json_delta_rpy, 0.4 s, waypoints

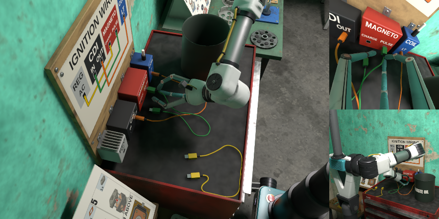R 661 -88 62, 83 -20 -53, -23 -97 0, 22, tips 0 -35 199, 7 5 199, -8 5 200. Camera 457 484 857, 17 -53 -83, -96 -29 -1

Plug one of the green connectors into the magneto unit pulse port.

{"arm": {"position": {"x": 0.1, "y": -0.2, "z": 0.0}, "grip": 0.05, "thumb": {"thumb_x": 0.0, "thumb_y": 23.0, "thumb_z": 0.2}, "index": {"index_x": 2.0, "index_y": 1.0, "index_z": 0.0}, "middle": {"middle_x": -0.2, "middle_y": 0.0, "middle_z": -0.4}}}
